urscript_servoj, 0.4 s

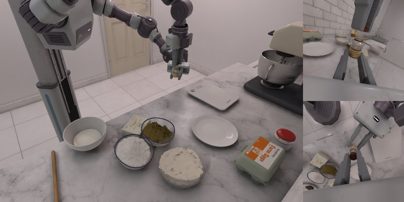R joints 121 8 -134 81 -55 36 -149, 586 -102 188, 0 1 -100, 75 66 1, 18. L joints 69 13 -114 49 37 56 -88, 584 -112 131, -14 -99 0, -99 14 0, 25. Torso joints 797. Camera 564 -879 542, -9 81 -58, 99 12 1
servoj([2.1115, 0.1336, -2.3352, 1.4079, -0.9630, 0.6284, -2.5973]) # right
rq_move(211) # right
servoj([1.1978, 0.2190, -1.9838, 0.8617, 0.6402, 0.9802, -1.5360]) # left
rq_move(193) # left
set_torso([0.797])

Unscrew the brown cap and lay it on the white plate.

servoj([2.0548, 0.1943, -2.2329, 1.3225, -1.1174, 0.5531, -2.3431]) # right
rq_move(225) # right
servoj([1.2173, 0.2420, -2.0293, 0.9535, 0.6492, 0.8408, -1.5578]) # left
rq_move(205) # left
set_torso([0.800])
